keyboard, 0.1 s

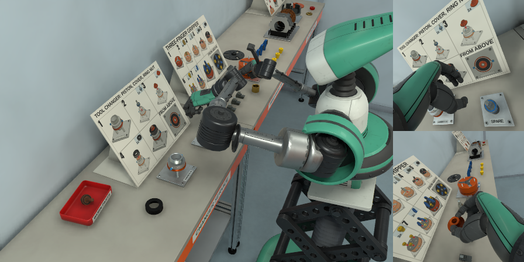R 180 799 1476, -68 62 39, 50 0 86, 9, tips 15 30 124, 16 63 125, 7 45 62, -10 43 56, -22 41 51. L 5 816 1184, -13 99 8, 98 14 -15, 32, tips 15 -23 124, 24 -71 125, 7 -71 126, -10 -41 65, -21 -39 60. Base. Camera 966, 0 60 80, 100 0 0

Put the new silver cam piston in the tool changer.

R> x9 L> d8 f1 w7 k1 e1
